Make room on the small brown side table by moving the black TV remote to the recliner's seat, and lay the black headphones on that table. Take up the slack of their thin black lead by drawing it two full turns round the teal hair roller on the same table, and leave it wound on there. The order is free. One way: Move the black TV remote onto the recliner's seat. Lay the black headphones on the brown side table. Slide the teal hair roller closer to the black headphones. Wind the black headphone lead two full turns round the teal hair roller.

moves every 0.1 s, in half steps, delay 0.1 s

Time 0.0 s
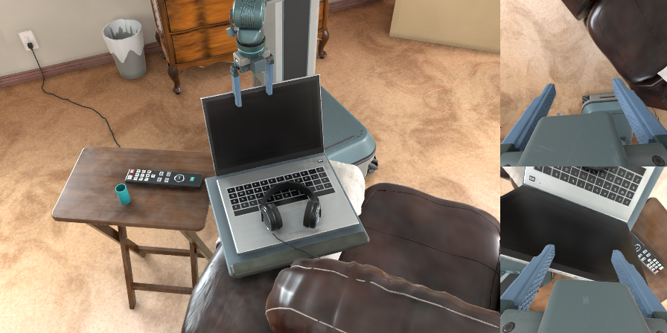C548 R490706497500600500412500453080e495643522 L673706500500600500412500452080e662643521

R500496502 L500496502
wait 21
R480496494 L493496515
R457496484 L485496531
R428498471 L475496548
R407496461 L468496561
R398498458 L463496569
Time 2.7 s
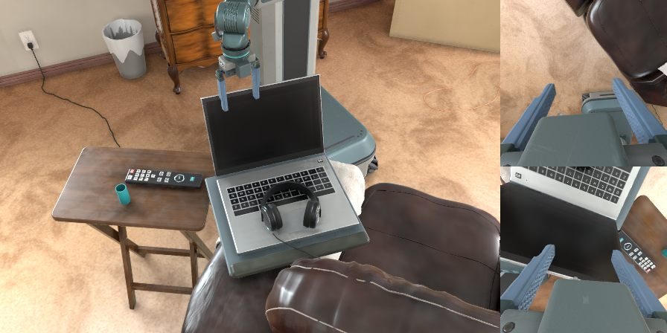C548 R476706491500600500412500453080e483643516 L668706509500600500412500452080e657643531

R396496458 L463496569
R395496462500496502500 L463496569
R397496468500490502500 L463498569
R403496481498480500500 L463498569
R412496496498470500500 L463498569
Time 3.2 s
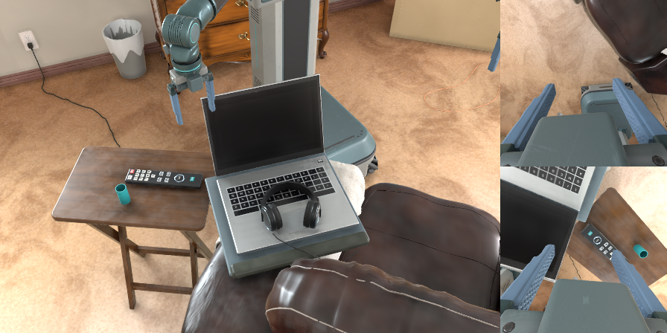C548 R448706482501600500416501446080e459643505 L658706527500600500412500452080e647643549

R431496511500464502500 L463498569
R446496521500462502500 L463498569
R456496524500462502500 L465498569
R460496524500462500500 L465498569
R459496526500460500500 L465498567
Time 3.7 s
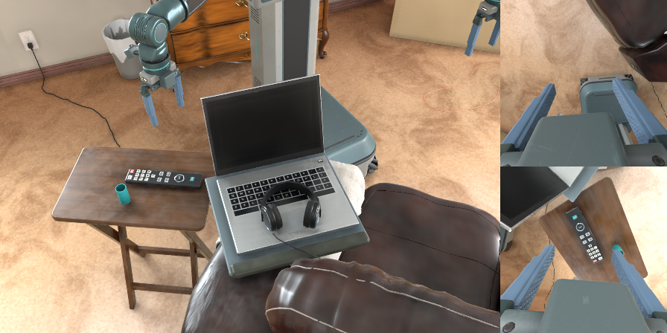C548 R433706486500600500439500421080e446643508 L649706545500600500412500452080e637643567

R459496526500460500500 L463498569
R460496524500462502500 L463498569
R462496524500462502500 L464498567
R464496523500466500500 L468498561
R468496519500470500500 L473498554
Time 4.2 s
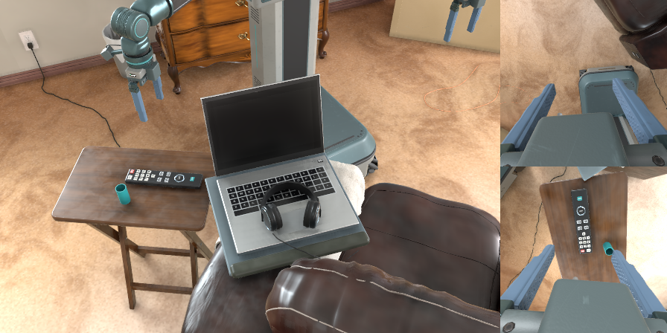C548 R422706493500600500471500404080e437643513 L639706563500600500412500452080e627643585

R477496514500478500500 L480498540
R485496511500486500500 L487498527
R493496505500492500500 L495498514
hold
hold
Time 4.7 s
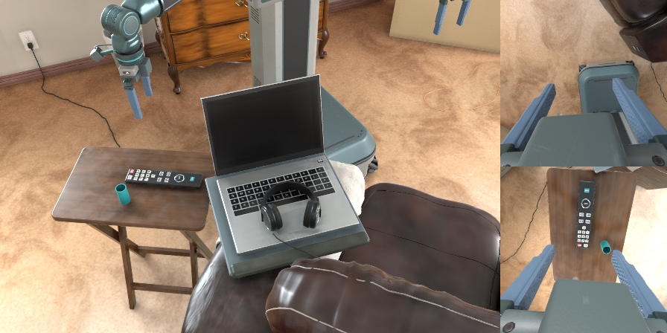C548 R418706495500600500483500401080e434643515 L636706569500600500412500452080e624643591

L500498502
hold
L500498504
hold
hold
L502498502
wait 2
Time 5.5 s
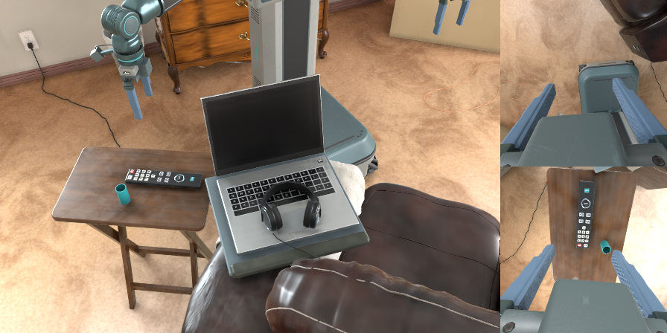C548 R418706495500600500483500401080e434643515 L636706569500600500412500452080e624643591

R500500502 L500500502
R500506502e500508502 L500506502e500508500
R500514502e500518502 L502516502e500518500
R502524502e502528502 L502526502e500528500
R502534502e502536502 L500536502e500536500
R502542502e502542502 L500544502e500542500
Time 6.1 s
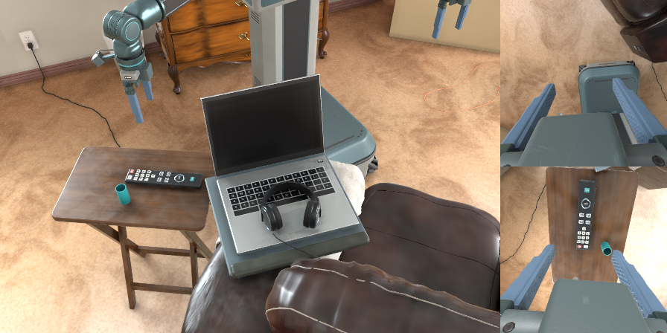C548 R418712495500600500483500401080e434649515 L636712570500600500412500452080e624649591

R500550502e500544502 L500552500e500544500
R500554502e500544500 L502556500e500544500
R500554502e500544500 L502556502e500544500
R502556502e502544500 L502556502e500544502
R502554502e502544500 L500556502e500544500
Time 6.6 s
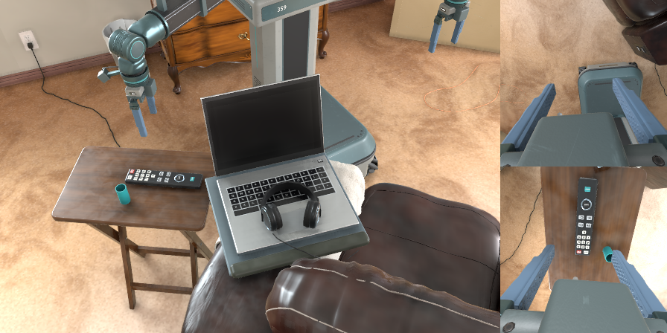C548 R418725495500600500483500401080e434662515 L636724570500600500412500452080e624662591

R500554502e500544500 L500554502e500544500
R500554500e500544500 L500554502e500544500
R500552500e500544500 L502554502e500544500
R502556502e502544500 L502558502e500544500
R502556502e502544502 L500558502e500544500
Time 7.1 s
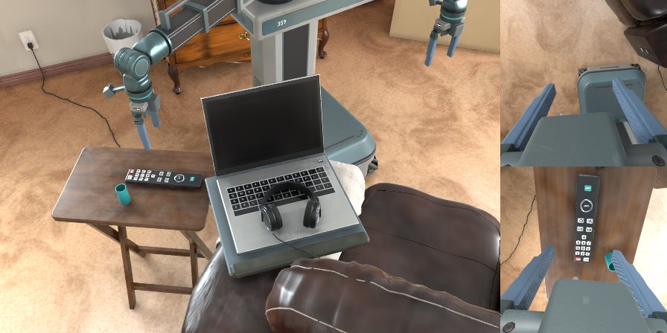C548 R418737495500600500483500401080e434674515 L636737570500600500412500452080e624674591

R500556502e500544502 L500556500e500544500
R500554502e500544500 L500556500e500544500
R500554502e500544500 L500554502e500544500
R502554502e502544500 L500556502e500544502
R500556500e500544500 L502556502e500544500
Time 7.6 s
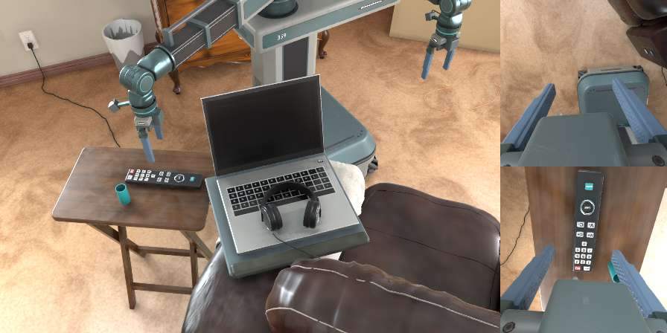C548 R418750495500600500483500401080e434687515 L635749570500600500412500452080e624687591

R500554500e500544500 L502556500e500544500
R500554502e500544500 L502556502e500544500
R502554502e502544502 L500554502e500544500
R502554502e502544502 L500556502e500544500
R502550500e502544500 L500552500e500544500
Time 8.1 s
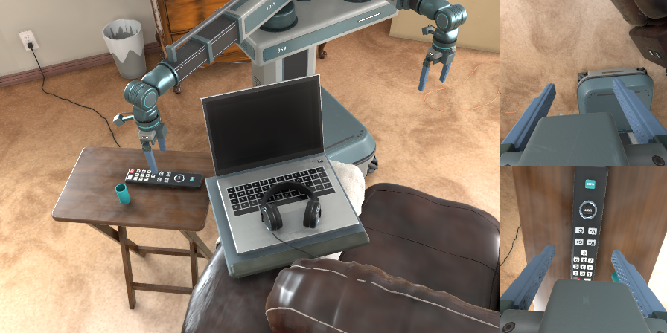C548 R418762495500600500483500401080e434699515 L636762570500600500412500452080e624699591

R500544502e500544500 L500544500e500544500
R500532502e500536500 L500534502e500536500
R500518502e500520502 L502518502e500520500
L502504502
hold
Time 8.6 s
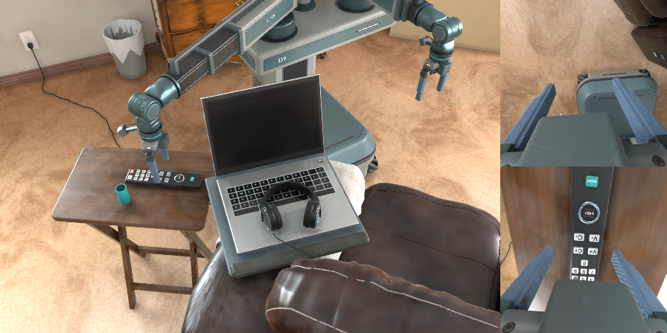C548 R418770495500600500483500401080e434707515 L636770570500600500412500452080e624707591

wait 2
L500500500
R500506500e502510500 L500508500e500510500
R500522500e502526500 L500524502e500526500
R502538502e502538502 L500538502e500538502
R502544502e502544502 L502544500e500544500
R500538500e500540500 L502540500e500540500
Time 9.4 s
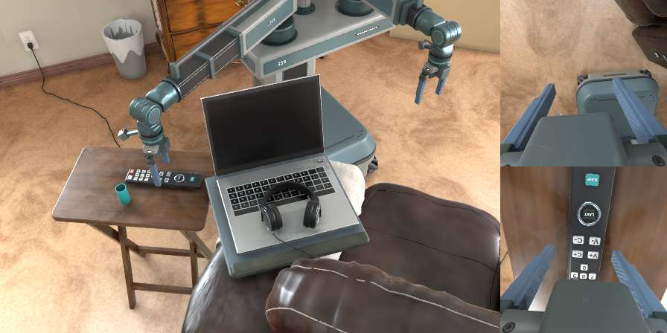C548 R418776495500600500483500401080e434714515 L635776570500600500412500452080e624714591

R500524500e500526500 L500524502e500526500
hold
hold
hold
hold
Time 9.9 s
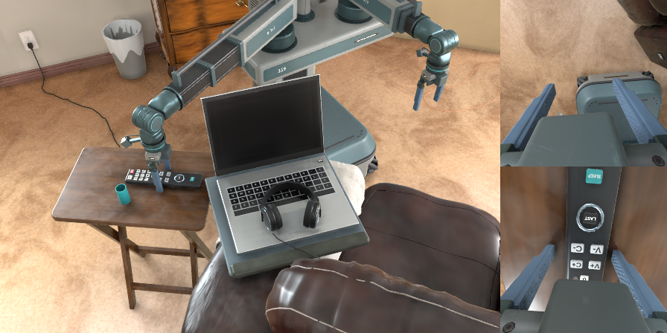C548 R418780495500600500483500401080e434718515 L635780570500600500412500452080e624718591

R500496502500500500460
R500496502500500500460
R500496502500500500460
R502496500500500500460
R502496500500500500460
R500496502500500500490
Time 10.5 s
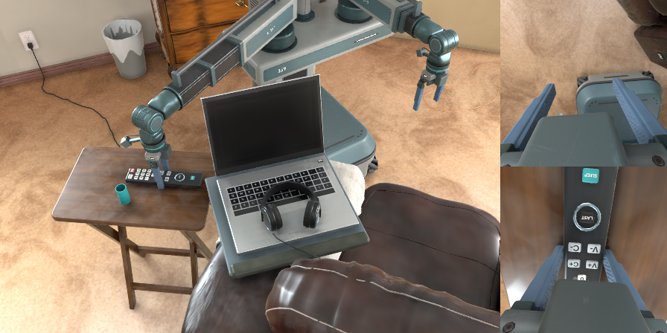C548 R418780495500600500483501401054e434718515 L635780570500600500412500452080e624718591

R500496502500500500490
R500496502500500500490
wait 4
R502494500 L502496500
R502486500e502490500 L502488500e500490500
R500474502e500478502 L500476502e500478500
R500462502e500466502 L500464502e500466502
R500450502e502460502 L500452502e500460500
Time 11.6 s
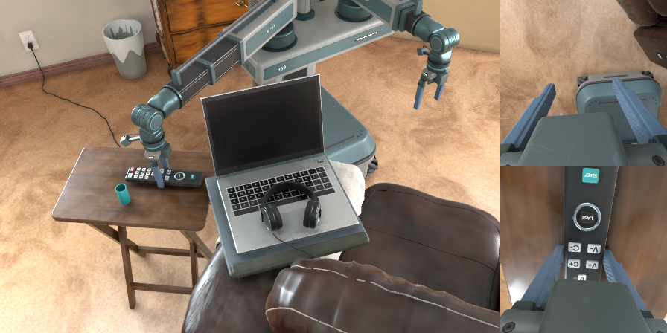C548 R418777495500600501483501401053e433713515 L635777570500600500412500452080e624713591

R500440500e502456502 L502444502e500456500
R500438500e502456502 L502440502e500456500
R502438502e502456502 L500440500e500456500
R502440502e502456502 L500442500e500456500
R500438502e502456502 L500440502e500456500
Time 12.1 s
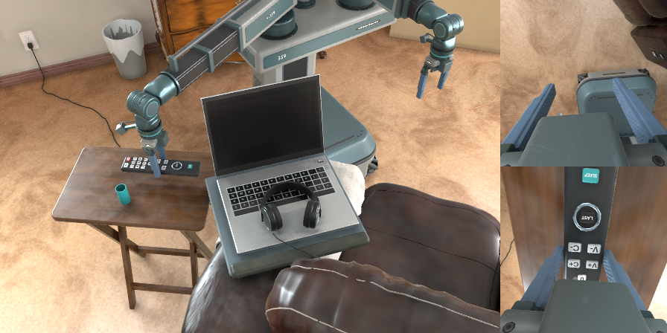C548 R418765495500600501483501401053e434701515 L635765569500600500412500452080e624701591

R500440502e502456502 L502442502e500456502
R500438502e502456502 L502440502e500456500
R502436500e502456502 L502440502e500456500
R502438500e502456502 L500440502e500456500
R502440502e502456502 L500442500e500456500
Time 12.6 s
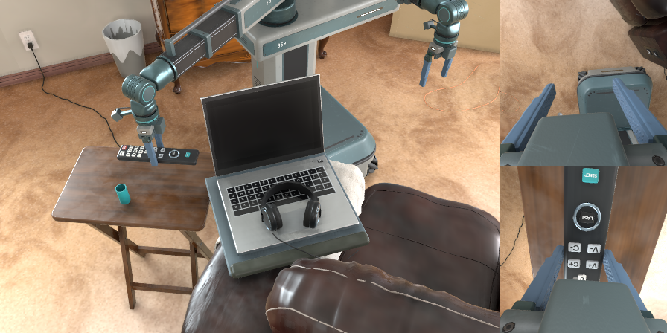C548 R418752495500600501483501401053e434688515 L636752570500600500412500452080e624688591

R500438502e502456502 L500440500e500456500
R500438502e500456502 L500442502e500456500
R500444502e502456502 L500446502e500456502
R500454502e502460502 L502458502e500460500
R500470502e502476502 L502474502e500476500
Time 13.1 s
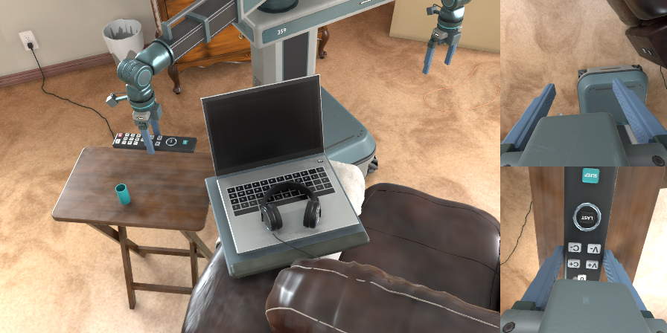C548 R418740495500600501483501401053e433676515 L635740570500600500412500452080e624676591

hold
hold
R506498480
R508496457
R513496425
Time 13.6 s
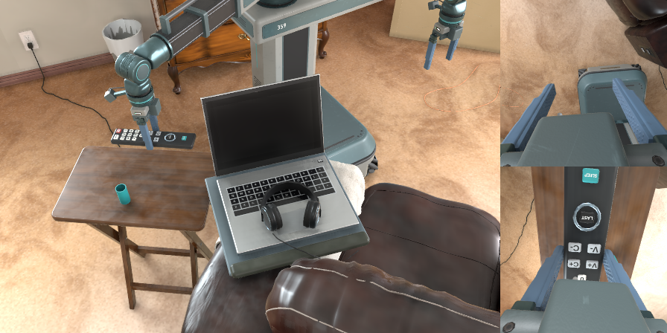C548 R418738492500600500483501401053e434675510 L636738570500600500412500452080e624675591

R521496404
R532496397
R545496402
R566494420
R586494438
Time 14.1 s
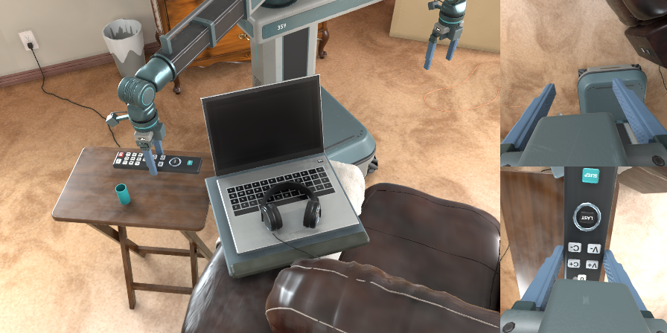C548 R427738466500600501483501401053e441675486 L636738570500600500412500452080e624675591

R600494459
R607494476498500500500
R610494486
R610494488
R611496491
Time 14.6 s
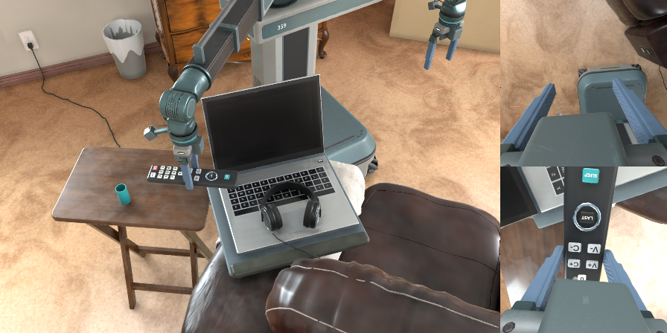C548 R454738457500600500483500401053e466675480 L636738570500600500412500452080e624675591

R611496493
R611494494
R609496494
R609496496
R611496498
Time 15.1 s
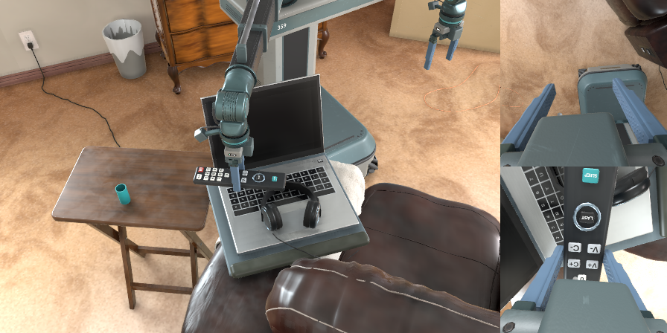C548 R484738454500600500483500401053e492675479 L636738570500600500412500452080e624675591

R611496498
R610496500
R610496500
R610496500
R610496500
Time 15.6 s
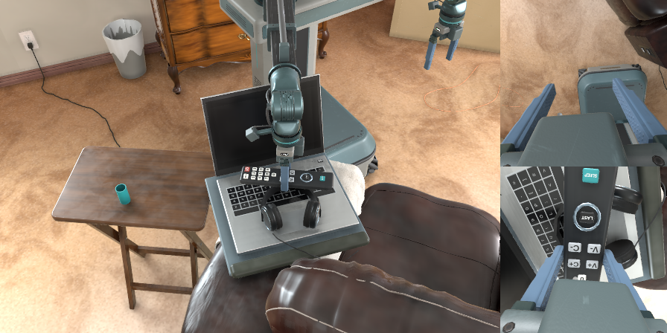C548 R515738453500600500483500401053e518675479 L636738570500600500412500452080e624675591

R610496500
R610496500
R611496498
R611496496
R609496494
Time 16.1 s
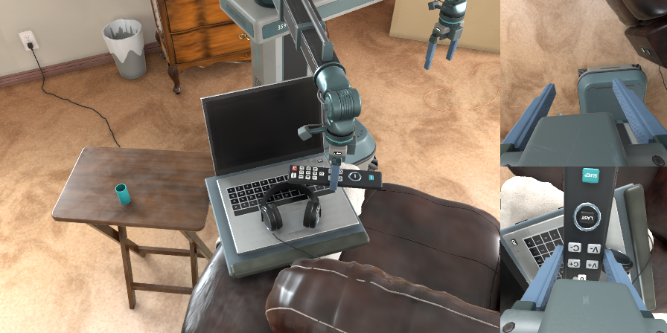C548 R548738452500600500483500401053e544675477 L636738570500600500412500452080e624675591

R609496492
R610496488
R610496486
R608496486
R608494486
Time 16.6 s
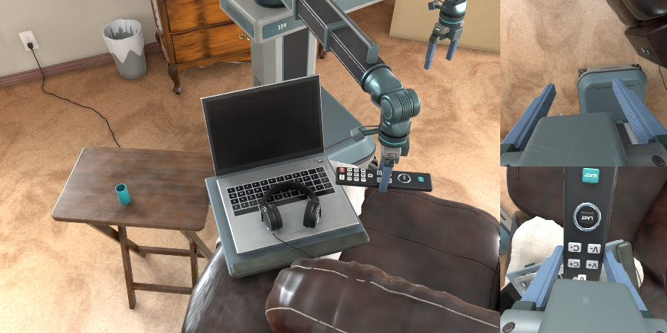C548 R575738448500600500483500401053e570675472 L636738570500600500412500452080e624675591

R608494484
R600494485
R586494488
R561494492
R541494496
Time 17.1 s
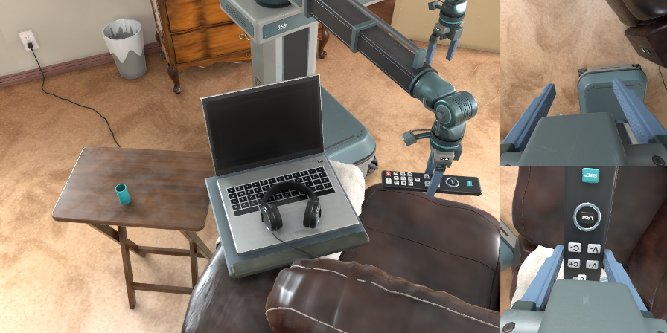C548 R601738444500600500483500401053e592675467 L636738570500600500412500452080e624675591

R518494498
R506494501
hold
hold
R498496502
R498502502e500508498 L500504500e500508498
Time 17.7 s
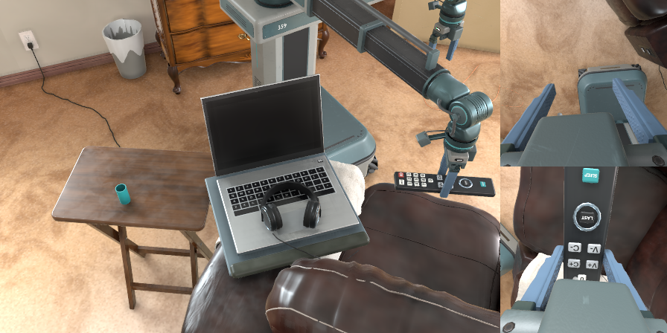C548 R605738444500600500483500401053e594675467 L636738570500600500412500452080e624675591

R500512502e500518498 L500514500e500518498
R500522500e502528498 L500524502e500528500
R500530500e502536498 L498532502e500536500
R498538502e500540498 L498540502e500540500
R498544502e500544500 L500548502e500544500
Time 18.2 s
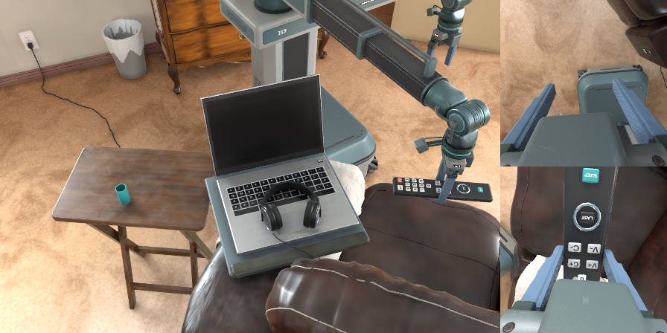C548 R605746443500600500483500401053e594683467 L636745570500600500412500452080e624683591

R500552502e500544498 L500554502e500544500
R500552502e502544498 L500556500e500544500
R500554502e502544498 L498556500e500544498
R500552502e502544498 L498554502e500544500
R500554500e502544498 L500556502e500544500
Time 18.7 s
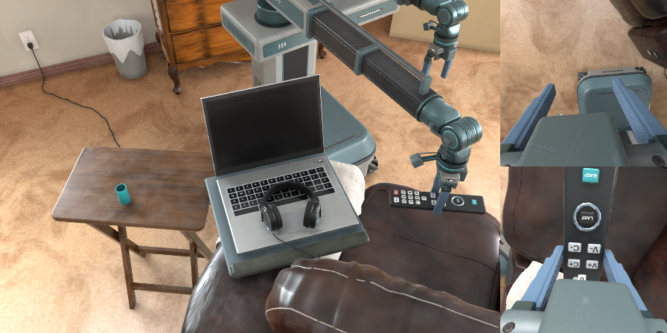C548 R605758444500600500483500401053e594695467 L636758570500600500412500452080e624695591

R500552500e500544498 L500556502e502544500
R498552502e500544498 L500556502e500544500
R498552502e500544500 L500554502e500544500
R500552502e500544498 L500554500e500544498
R500552500e502544498 L500556500e500544498
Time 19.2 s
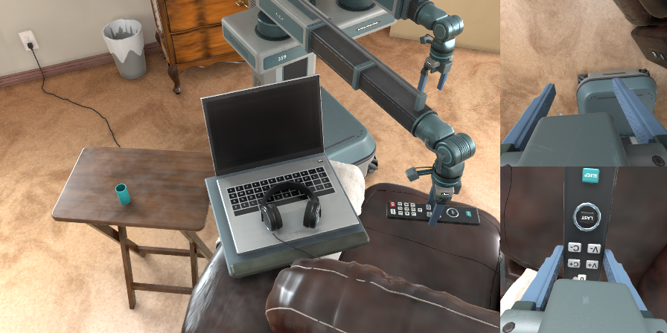C548 R605771444500600500483500401053e594708467 L636771570500600500412500452080e624708591

R500552502e502544498 L498554502e500544500
R500552502e500544498 L498554502e500544500
R500552502e500544498 L500554502e500544500
R500552500e500544498 L500554500e500544500
R500552500e500544498 L500556500e500544500
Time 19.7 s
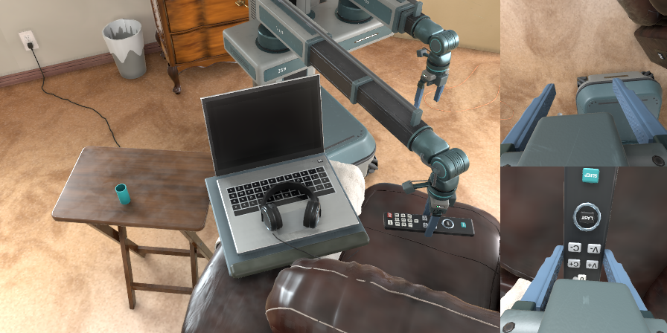C548 R605783444500600500483500401053e594720467 L636783570500600500412500452080e624720591

R498550502e500544498 L500554500e500544500
R498550502e500544500 L500552502e500544500
R500552502e500544498 L500554502e500544500
R500552500e502544498 L500554502e500544500
R500550500e502544498 L500552502e500544500
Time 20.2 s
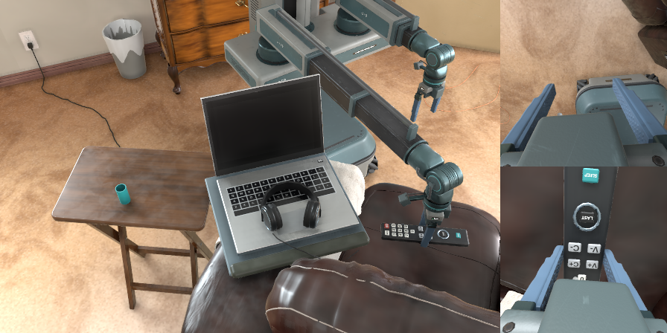C548 R605796444500600500483500401053e594733467 L636796570500600500412500452080e624733591

R500550500e500544498 L498554500e500544500
R500548502e500544498 L498550500e500544500
R500542502e500544500 L500544500e500544500
R500530502e500536498 L500534502e500536500
R500516500e500522498 L500520502e500522500
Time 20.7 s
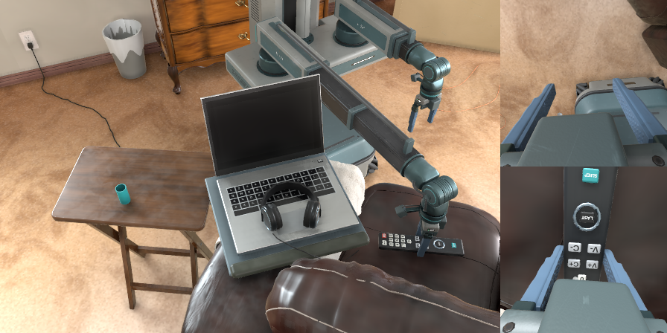C548 R605808444500600500483500401053e594745467 L636807570500600500412500452080e624745591

R500504500e500510498 L500506502e500510500
hold
hold
R498494502
hold
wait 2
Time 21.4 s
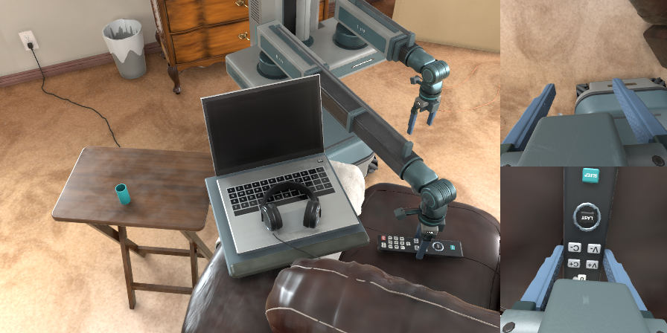C548 R605809443500600500483500401053e594746467 L636809570500600500412500452080e624746591

R500496500
R500498500 L498500500
R500500502 L498502500
R500500502 L500502500
R500500502 L500502502
R500502500 L500504502
R500504500 L500506502
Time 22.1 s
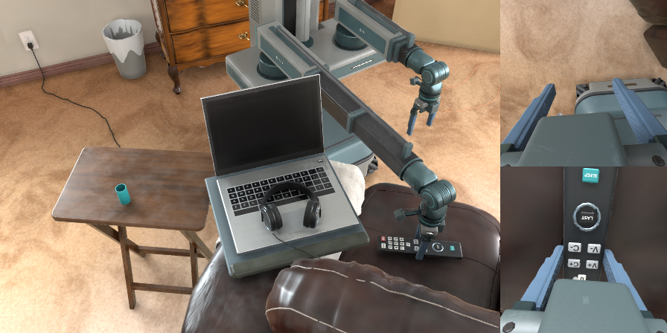C548 R605810444500600500483500401053e594747467 L636810570500600500412500452080e624747591

R500504500 L500506500
R500504502 L500506500
R500504502 L500506500
R500504502 L500508502
R500506500 L500508502
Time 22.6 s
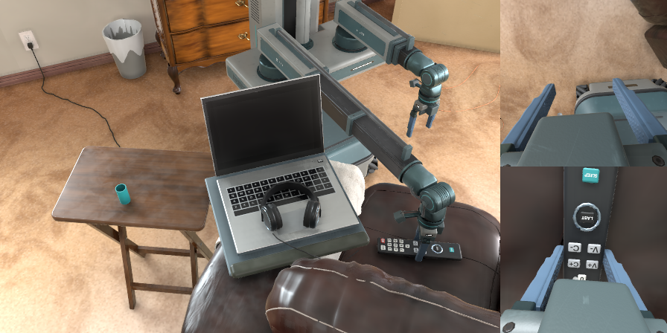C548 R605812444500600500483500401054e594749467 L636812570500600500412500452080e624749591

R498506500 L500508502
R500494500e500500500 L500496500e500500500
hold
hold
R500496502
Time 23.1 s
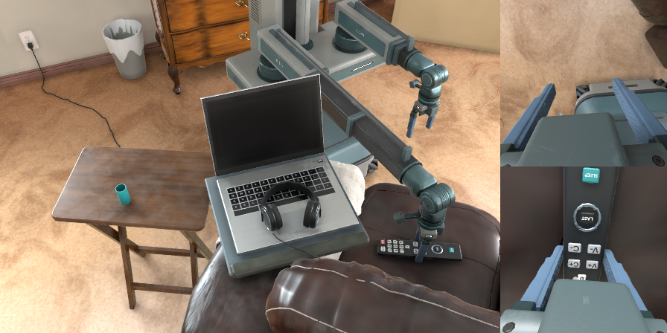C548 R605813443500600500483500401053e594750467 L636813570500600500412500452080e624750591

hold
R498496502500500500517
hold
hold
hold
hold
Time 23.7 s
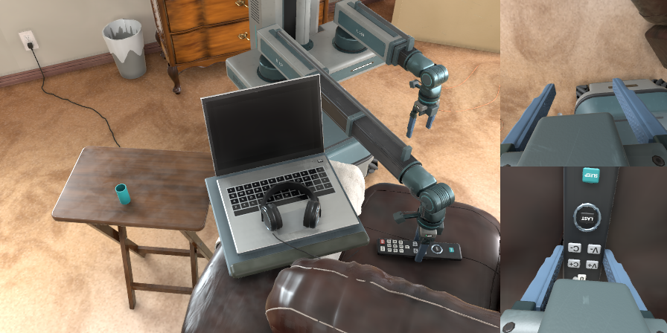C548 R605813444500600500483500401060e594750467 L636813570500600500412500452080e624750591

hold
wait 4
R500494500 L500496502
R500488500e500492500 L500488502e500492500
R500478502e500482500 L500480502e500482500
R500470502e500474500 L498470500e500474500
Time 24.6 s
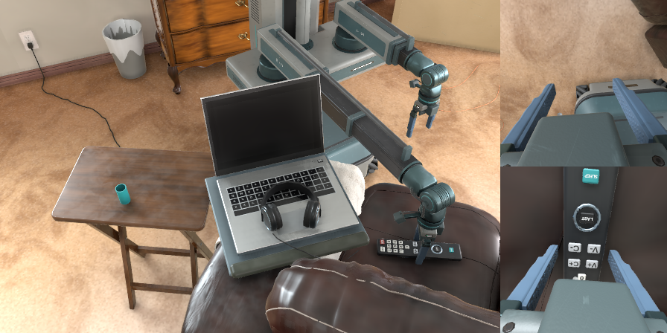C548 R605811444500600500483500401070e594748467 L636811570500600500412500452080e624748591

R500462500e500466500 L498462500e500466498
R500454500e500460500 L500456500e500460500
R500448502e500456500 L500448502e500456500
R500442502e498456500 L500442502e500456500
R500440500e500456500 L500440500e500456500
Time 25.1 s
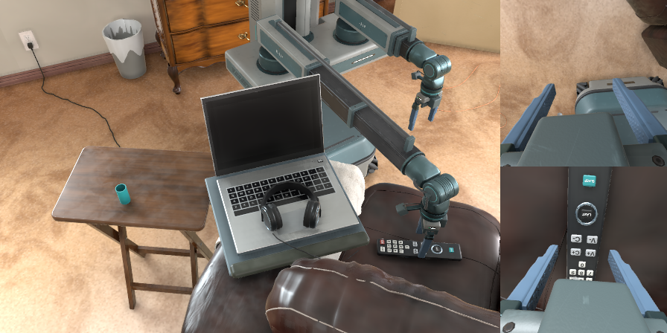C548 R605801444500600500483500401070e594737467 L636801570500600500412500452080e624737591

R500440500e500456500 L500440500e500456498
R498438502e498456500 L500440502e500456500
R498440502e498456500 L500440502e500456500
R500438500e500456500 L500438500e500456500
R500438500e500456500 L498438500e500456498
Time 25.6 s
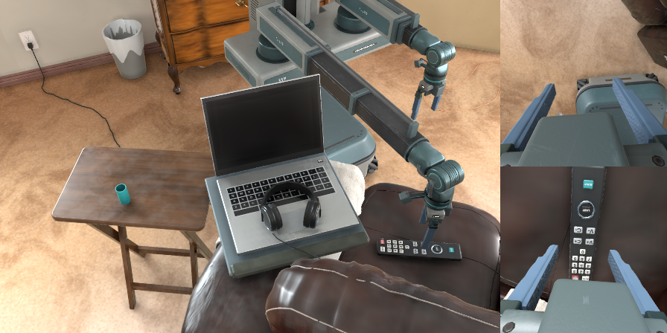C548 R605789444500600500483500401070e594724467 L636789570500600500412500452080e624724591

R500438502e500456500 L498440502e500456500
R500438502e500456500 L500438502e500456500
R500438500e500456500 L500438500e500456500
R500438500e500456500 L500438500e500456498
R500438502e498456500 L500438502e500456500
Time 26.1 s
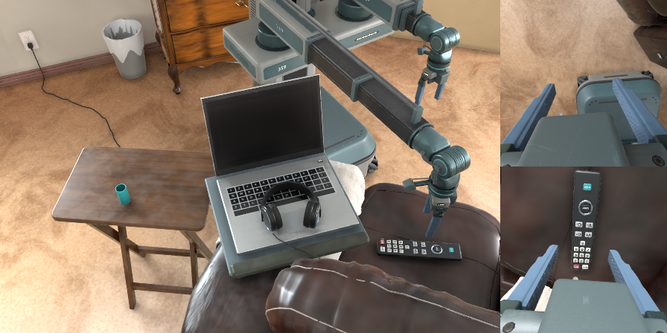C548 R605776443500600500483500401070e594712467 L636776570500600500412500452080e624712591

R500438502e498456500 L500438502e500456500
R500438502e500456500 L500438502e500456500
R500438500e500456500 L498440500e500456500
R498438500e498456500 L498440500e500456500
R498440502e498456500 L500442502e500456500
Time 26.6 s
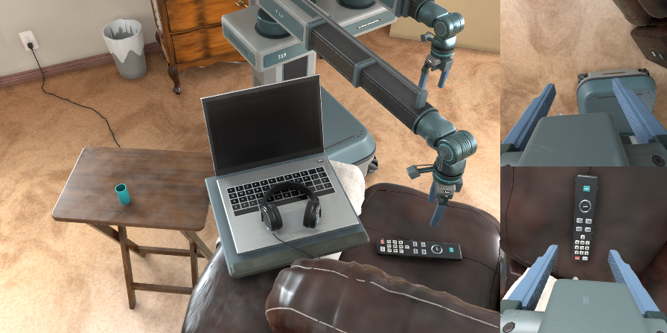C548 R605764443500600500483500401070e594699467 L636764570500600500412500452080e624699591

R500440502e498456502 L500440502e500456500
R500438502e500456500 L500440502e500456500
R500440502e500456500 L500442500e500456498
R500440502e500456500 L500440500e500456498
R500438500e500456500 L498440502e500456500
